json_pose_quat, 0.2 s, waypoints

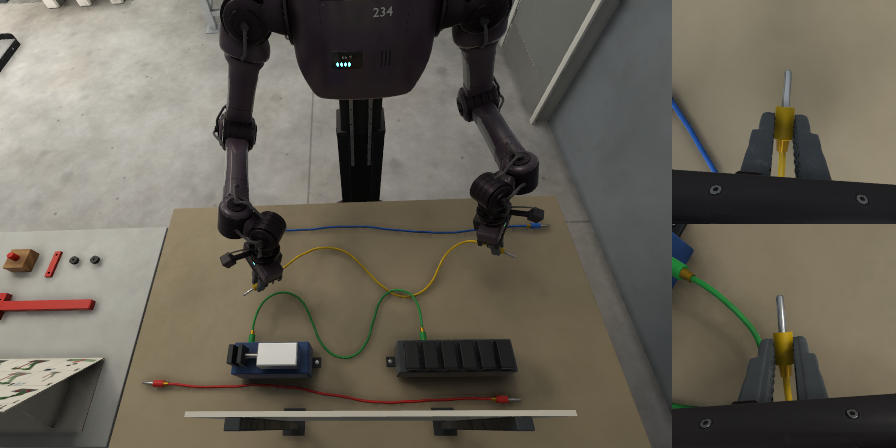R 468 -280 78, 22 -31 -93, -81 -59 0, 14. L 390 333 95, 19 33 -93, 86 -50 0, 15. Base. Camera 789 -27 922, -50 -5 -86, 0 100 -6
{"right": {"position": [0.468, -0.280, 0.078], "rotation": [0.087, 0.875, -0.444, 0.172], "gripper": 0.014}, "left": {"position": [0.390, 0.333, 0.095], "rotation": [0.096, -0.851, -0.489, -0.167], "gripper": 0.015}, "base": [0.000, 0.000, 0.000]}

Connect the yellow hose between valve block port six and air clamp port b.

{"right": {"position": [0.482, -0.263, 0.083], "rotation": [0.066, 0.916, -0.354, 0.178], "gripper": 0.000}, "left": {"position": [0.404, 0.272, 0.096], "rotation": [0.077, -0.901, -0.389, -0.176], "gripper": 0.000}}
